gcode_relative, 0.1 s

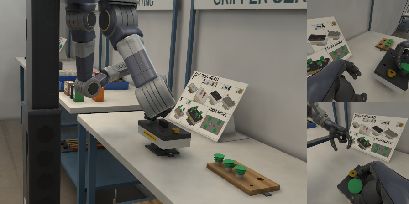R 321 -8 137, -18 53 -83, 94 34 1, 29, tips 15 24 124, 24 68 125, 5 66 125, -10 43 56, -22 41 51. L 420 163 149, -35 -49 -80, -82 58 0, 44, tips 15 -18 124, 23 -76 125, 6 -76 125, -10 -40 66, -22 -39 60. Base. Camera -358 -1336 514, 45 87 -21, 89 -45 6

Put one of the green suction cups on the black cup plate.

T1 G91 G1 X0.0 Y0.0 Z0.0 A0.0 B0.0 C0.0 S13.9
T1 M100 (thumb) -1.2 -9.8 3.3
T1 M100 (index) -0.2 4.2 1.6
T1 M100 (middle) -0.1 3.8 2.5
T2 G91 G1 X0.0 Y0.0 Z0.0 A0.0 B0.0 C0.0 S43.5
